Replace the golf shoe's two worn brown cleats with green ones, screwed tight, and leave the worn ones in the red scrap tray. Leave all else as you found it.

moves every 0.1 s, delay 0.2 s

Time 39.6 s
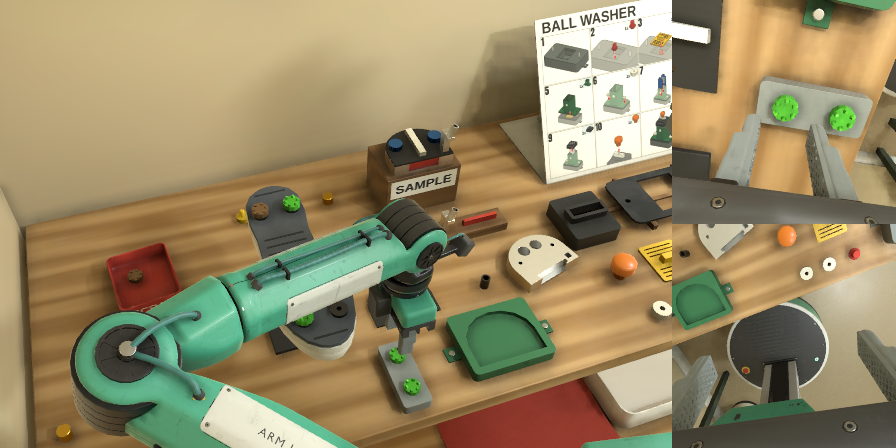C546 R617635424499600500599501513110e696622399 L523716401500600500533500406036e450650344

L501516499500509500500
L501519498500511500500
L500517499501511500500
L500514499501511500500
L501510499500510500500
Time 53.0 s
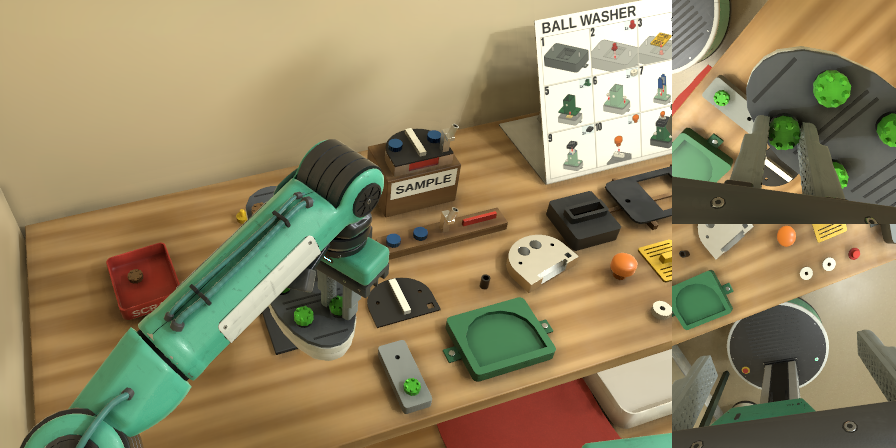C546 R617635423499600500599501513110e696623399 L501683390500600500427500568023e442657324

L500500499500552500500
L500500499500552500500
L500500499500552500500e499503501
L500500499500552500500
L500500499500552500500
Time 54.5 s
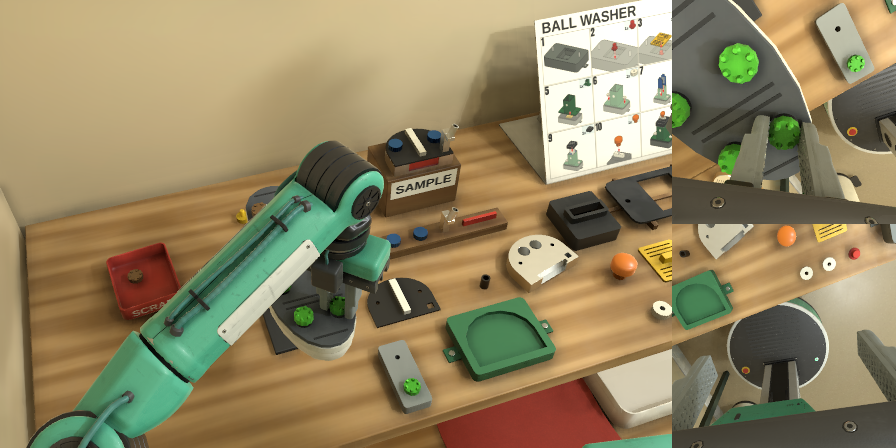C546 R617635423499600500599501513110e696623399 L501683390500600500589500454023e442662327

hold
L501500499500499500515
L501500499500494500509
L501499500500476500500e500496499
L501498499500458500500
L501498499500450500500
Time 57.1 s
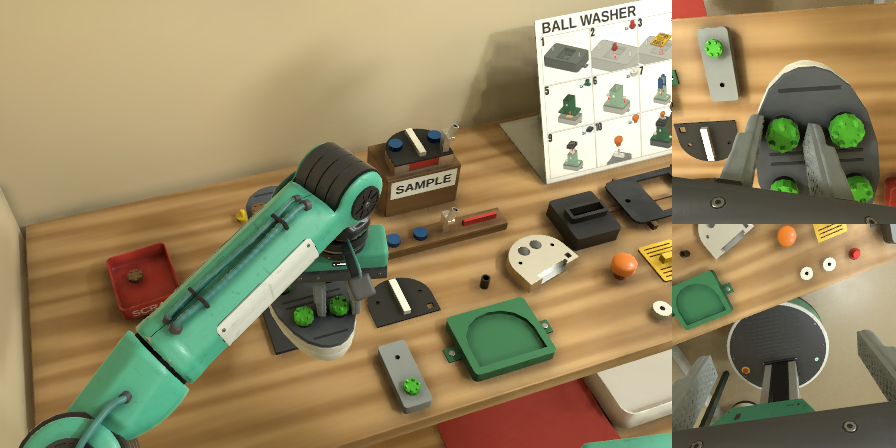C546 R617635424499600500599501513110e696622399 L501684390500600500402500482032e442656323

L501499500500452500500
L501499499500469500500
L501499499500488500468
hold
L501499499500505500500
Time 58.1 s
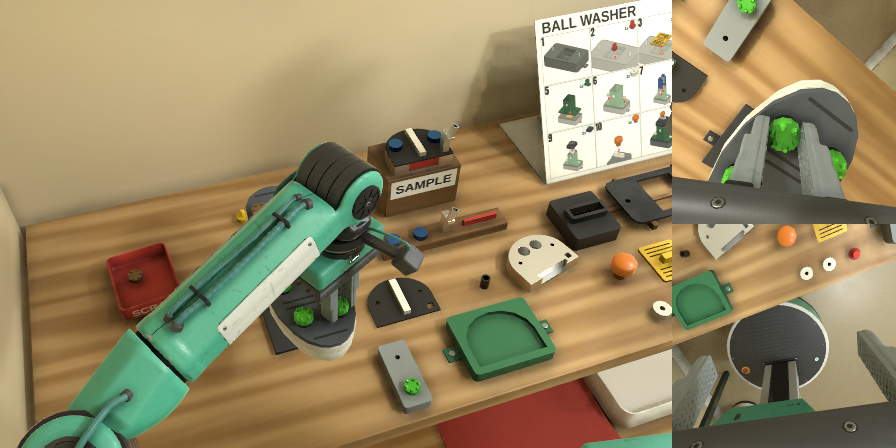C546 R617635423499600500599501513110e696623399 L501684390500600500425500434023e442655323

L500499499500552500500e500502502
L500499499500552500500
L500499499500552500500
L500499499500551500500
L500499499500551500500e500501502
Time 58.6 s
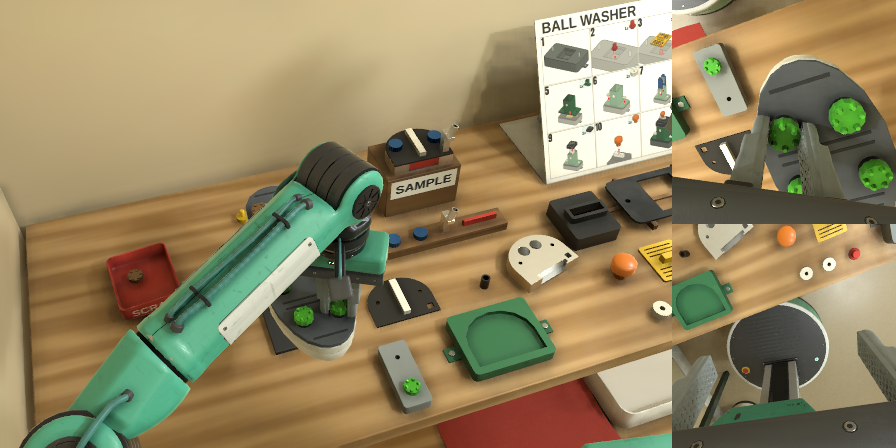C546 R617635424499600500599501513110e696623399 L501684390500600500403500526023e442656324

L500499499500552500500
L500499499500552500500
L500499499500552500500e500502503
L500499499500552500500
L500499499500552500500
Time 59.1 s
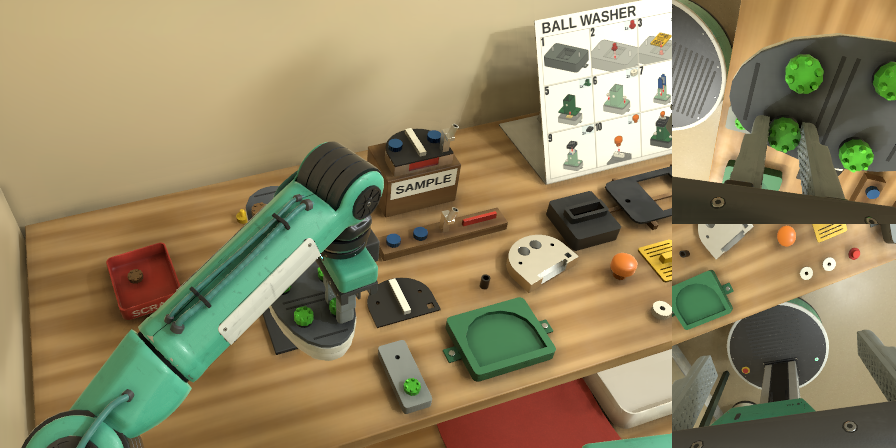C546 R617635423499600500599501513110e696623399 L501684390500600500467500594023e442658325

L500499499500552500500e500502502
L500499499500552500500
L500499499500552500500
L500499499500552500500e499502501
L500499499500552500500
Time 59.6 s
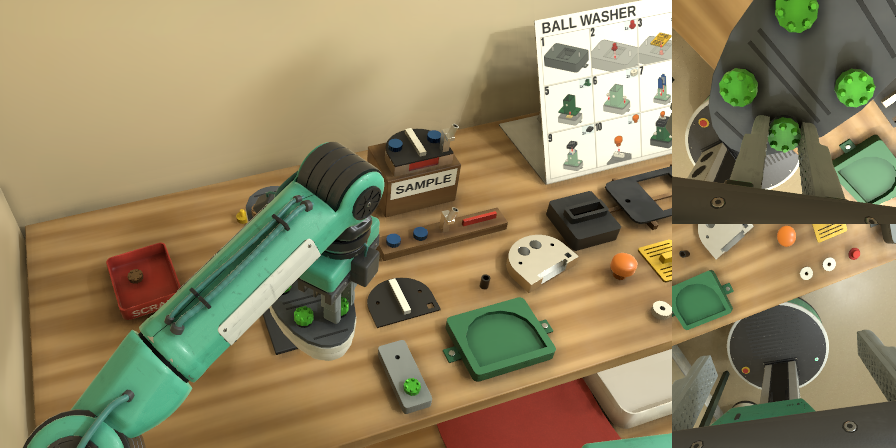C546 R617635424499600500599501513110e696623399 L501684390500600500560501580023e442660326

L500499499500552499500
L500499499500552499500
L500499499500551499500e500502501
L500499499500548499500
L501499499500530499500
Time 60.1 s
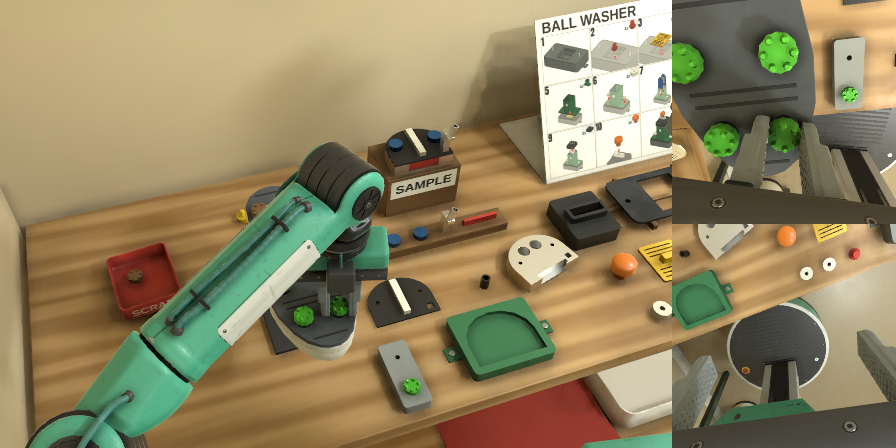C546 R617635424499600500599501513110e696623399 L501684390499600500600500494023e442662327

L501499499500511500500
hold
hold
L501499499500499500515
L501499499500494500509
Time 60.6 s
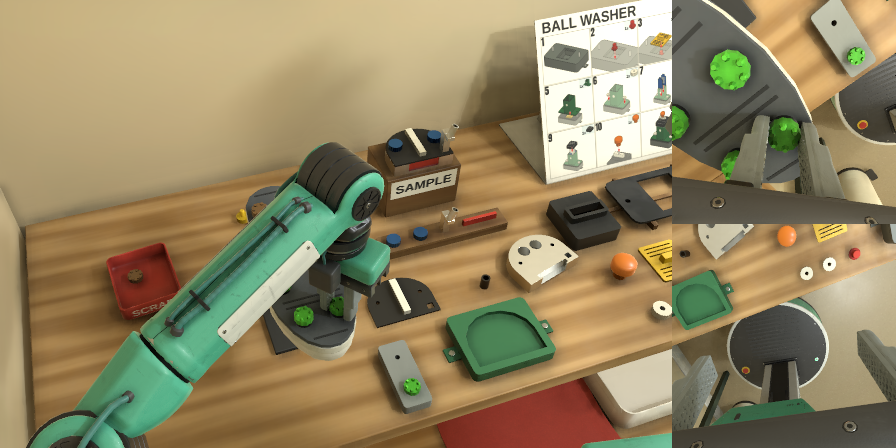C546 R617635424499600500599501513110e696623399 L501684390500600500587500450023e442662327

L501499499500476500500
L501499499500458500500e500496498
L501499499500450500500
L501499499500449500500
L501499500500449500500
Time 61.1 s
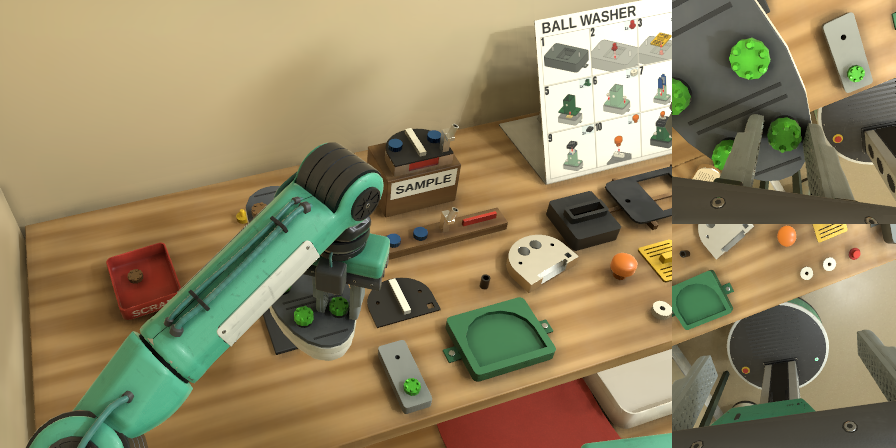C546 R617635424499600500599501513110e696623399 L501684390500600500598500482032e442661326

L501499500500448500500e501495499
L501499499500448500500
L501498498500449501500
L501499499500449500500
L501499499500448500500e501495499
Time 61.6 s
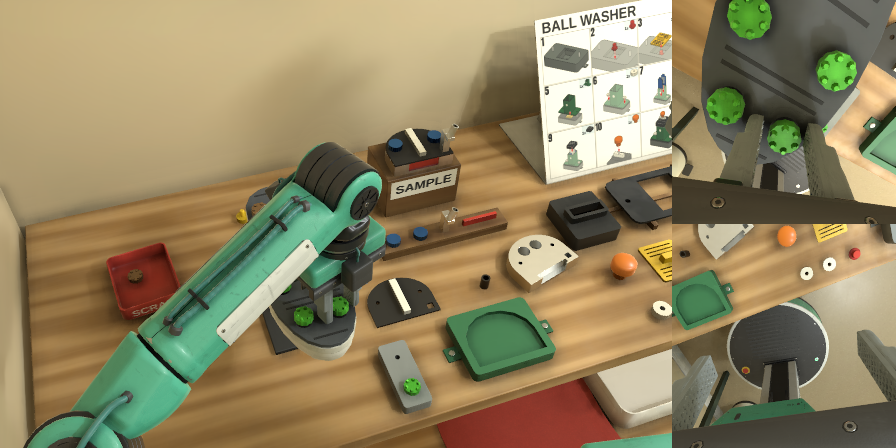C546 R617635424499600500599501513110e696623399 L501684390500600500570500571032e442660325

L501499499500448500500
L502499499500449500500
L501499499500449500500
L501499499500448500500e501495499
L501499499499448500500
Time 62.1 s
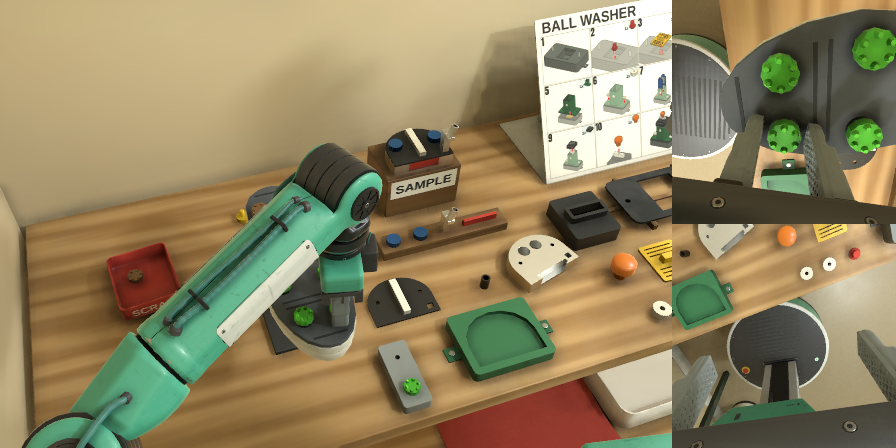C546 R617635423499600500599501513110e696623399 L501684390500600500481500598032e442659324

L501499499499449500500
L501499499500449500500
L501499499500448500500e501495498
L501499499500448500500
L501498499500449500500
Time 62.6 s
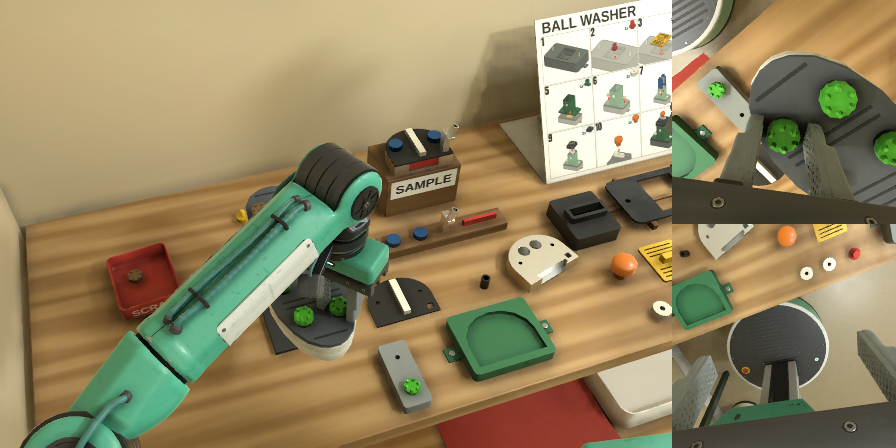C546 R617635424499600500599501513110e696622399 L501684390500600500408500539032e442657324

L501499499500449500500
L501499500500448500500e501494498
L501499499500448500500
L501498499500452500500
L501499499500469500500
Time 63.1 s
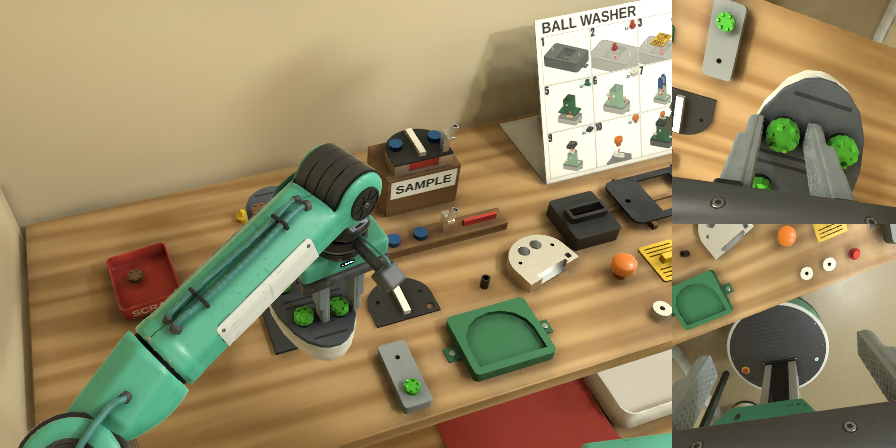C546 R617635424499600500599501513110e696623399 L501684390500600500416500446032e442655323

L501499499500487500468
L501499499500498500500
L501499499500505500500
L501499499500523500500
L501499499500540500500e500500502
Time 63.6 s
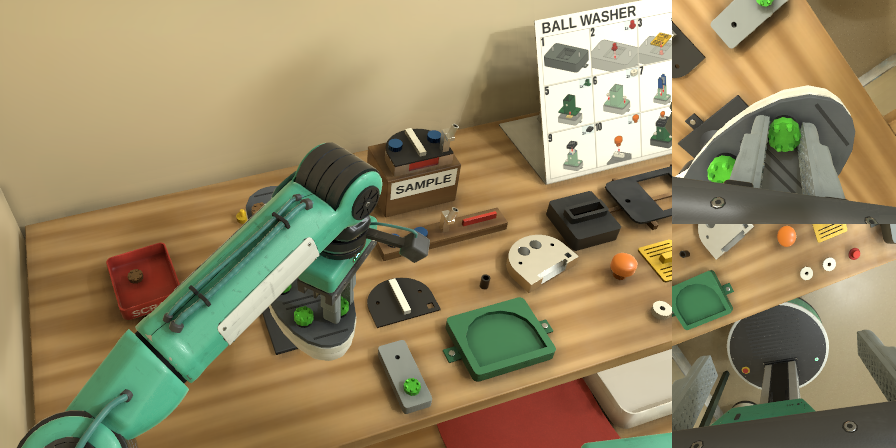C546 R617635424499600500599501513110e696623399 L501684390500600500450500413023e442655322

L501499499500548500500
L501499499500549500500
L501499498500549500500
L501499498501549500500e500502501
L500499498501549500500
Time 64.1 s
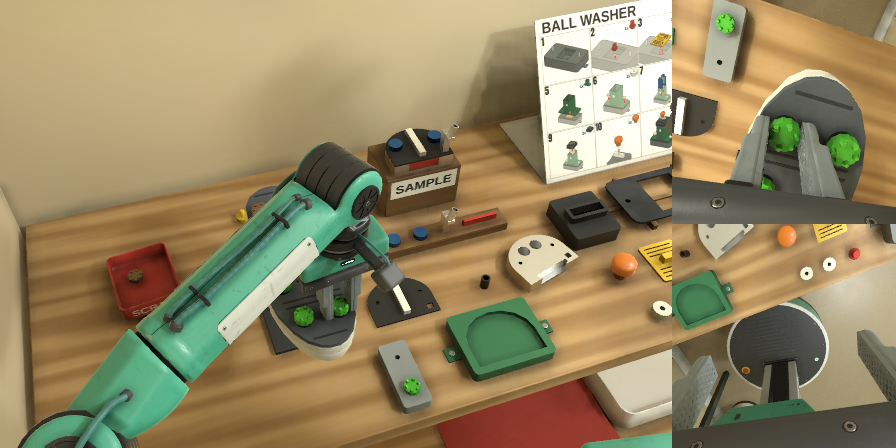C546 R617635423499600500599501513110e696622399 L501684390500600500406500465023e442656323

L500499498500549500500
L500499498500549500500e500501502
L500499499500549500500
L500499499500549500500
L500499499500549500500
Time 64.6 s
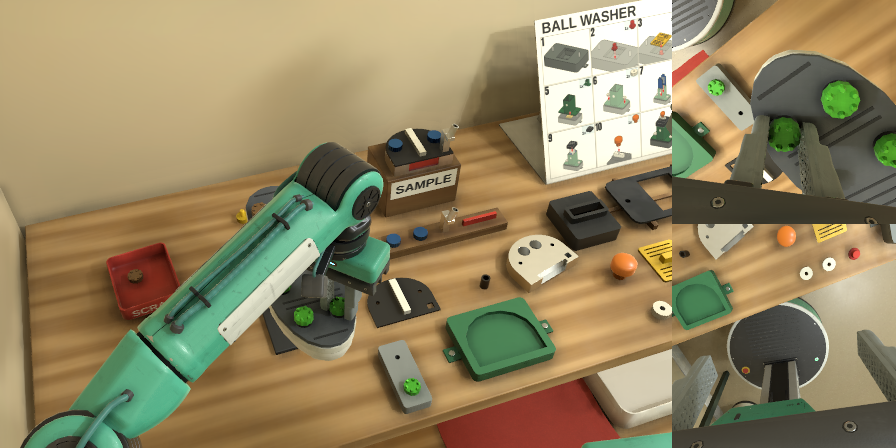C546 R617635424499600500599501513110e696622399 L501684390500600500415500553023e442657324

L500499499500549500500e500502502
L500499499501549500500
L500499499500549500500
L500499499500549500500e500501502
L500499499501549500500
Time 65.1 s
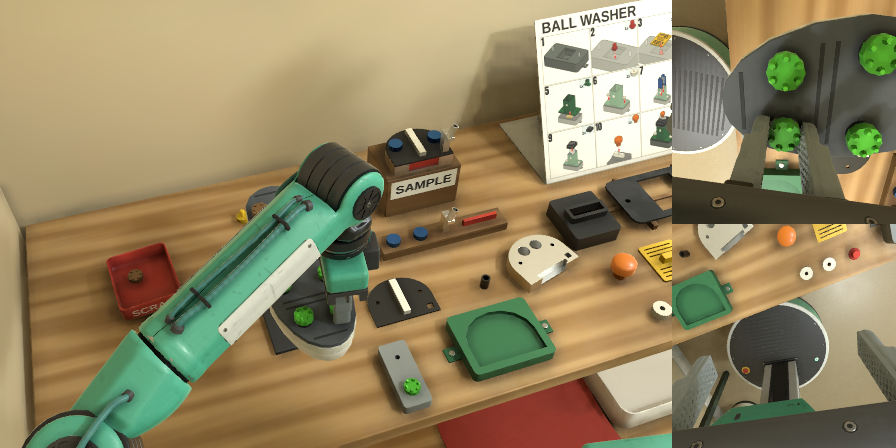C546 R617635424499600500599501513110e696623399 L501684390500600500492500600023e442659325

L500499499500548500500
L500499499500544500500
L500499499501539500500e500502501
L500499499500532500500
L500499499500524500500
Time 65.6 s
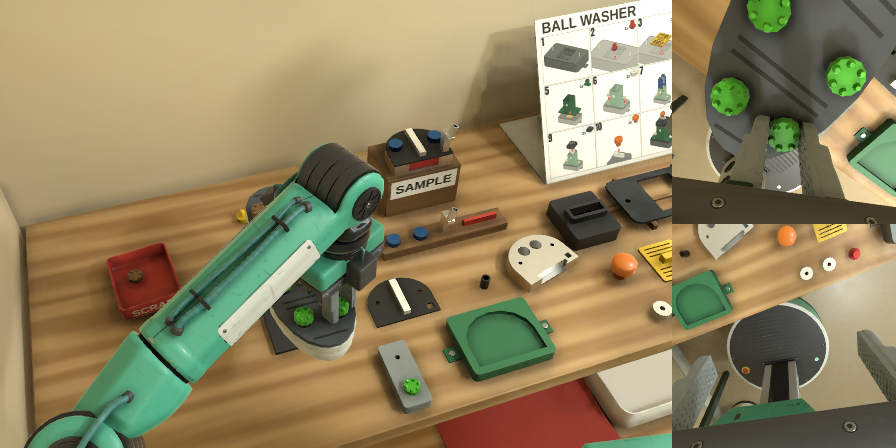C546 R617635423499600500599501513110e696623399 L501684390500600500572500569023e442660326

L500499499500514500500
L501499499500507500500
hold
hold
L501499498500502500514
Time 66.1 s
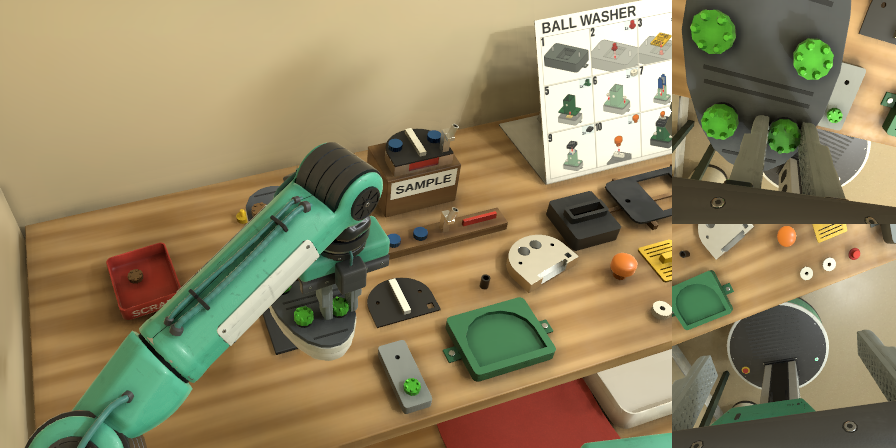C546 R617635424499600500599501513110e696623399 L501684390500600500592500540024e442661326

L501499498500502500509
hold
hold
L501498500
L501494500
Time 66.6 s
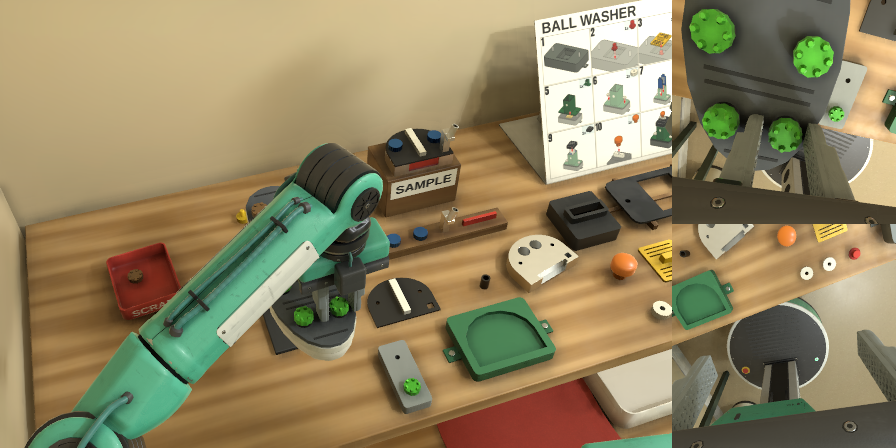C546 R617635423499600500599501513110e696623399 L501684390500600500592500538033e442661326

L501488499
L500479499500500500503e503490504
L498473503e504487506
L490475516501502500500e505489511
L482481530500505500500e506492517
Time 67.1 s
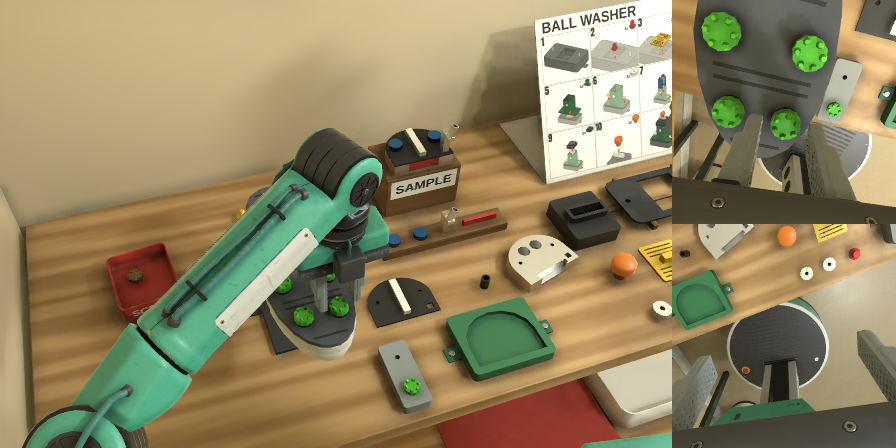C546 R617635423499600500599501513110e696623399 L500677390500600500592500538036e442659327

L476490538500507500500e506495518
L474497542500507501500e506495518
L472500543501507501500e508490517
L473501542501507501500e508490516
L474500540501507501500e509493520
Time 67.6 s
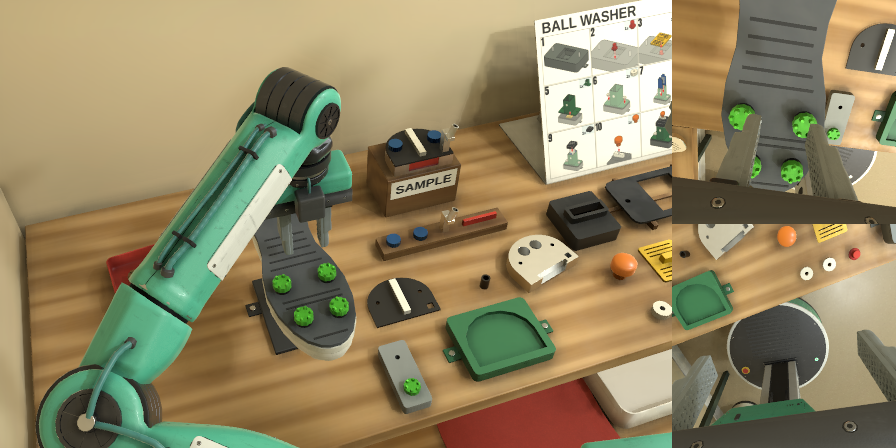C546 R617635424499600500599501513110e696623399 L488671408500600499596500528036e445655335

L476500538501507501500e510495523
L480501532501506500500e509497520
L484500525501506500500e508498517
L489499517501507501500e506498512
L494499511501507501500
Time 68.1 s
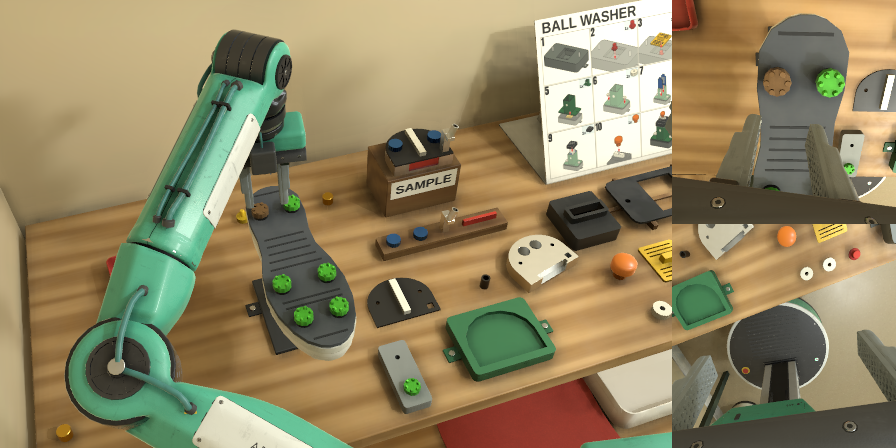C546 R617635424499600500599501513110e696623399 L475672428501600499599499516036e450651344

L498499505
hold
hold
hold
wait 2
L502499499
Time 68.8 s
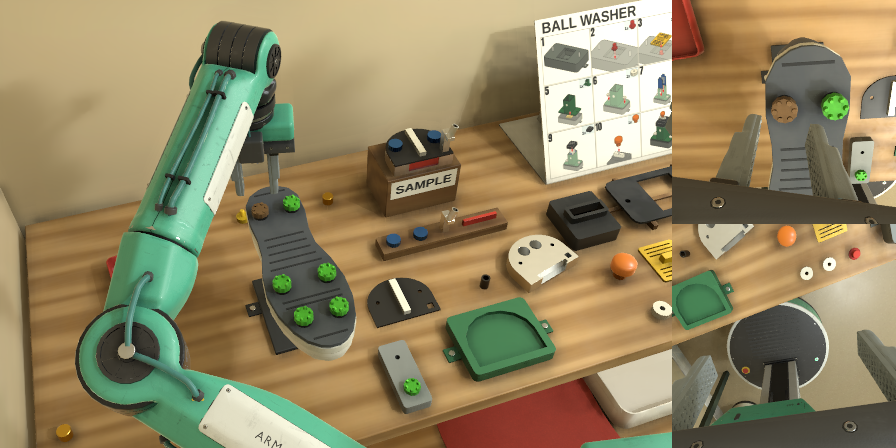C546 R617635424499600500599501513110e696622399 L472672432500600500600500509036e451650348

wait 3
L501503499
L501509498500501500500
L501515498
L501519498500501500500
L501518499500501500500
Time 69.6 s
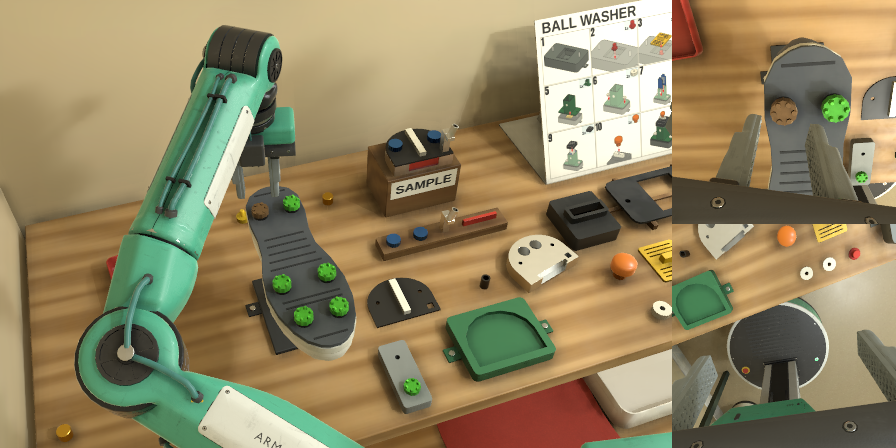C546 R617635424499600500599501513110e696622399 L472674432500600500600500508036e451651348

L502514499
L502509499500501500500
L501504499
L501501499
hold
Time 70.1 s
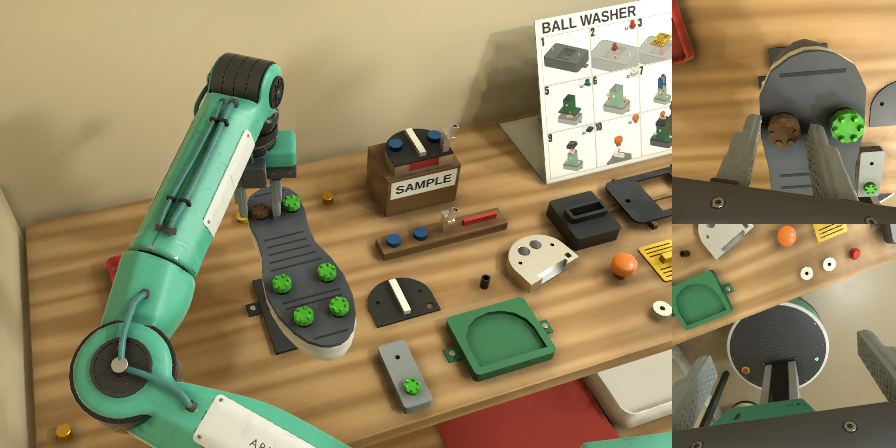C546 R617635424499600500599501513110e696622399 L472683432500600500600500507036e449655346

hold
L501498499501500500464
hold
hold
hold
